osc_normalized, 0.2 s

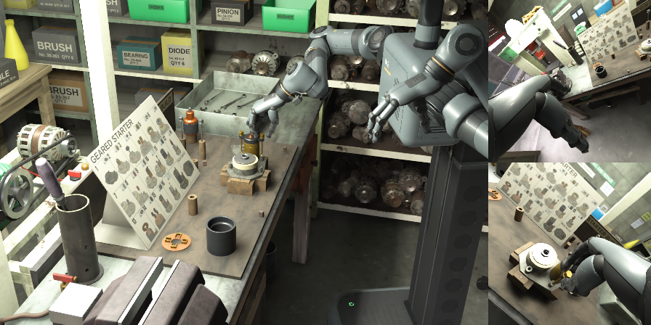R 479 -147 963, 4 -1 -100, 98 -20 4, 19, tips 16 29 123, 25 65 124, 6 65 124, -13 40 66. L 249 422 1249, 0 1 -100, -100 0 0, 96, tips 17 13 122, 29 -106 123, 6 -107 125, -18 -107 121. Base. Camera 676 1584 1848, -7 -87 -49, -100 8 -1

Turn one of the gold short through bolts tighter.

[-0.006, -0.005, -0.001, -0.014, 0.003, 0.176, 0.60, 0.007, 0.000, 0.000, 0.000, 0.000, 0.000, 0.000, 0.000, 0.000, 0.000, 0.000, 0.000, 0.000, 0.000, 0.000, 0.000, 0.000, 0.000, -1.00, 0.000, 0.000, 0.000, 0.000, 0.000, 0.000, 0.000, 0.000, 0.000, 0.000, 0.000, 0.000, 0.000, 0.000, 0.000]
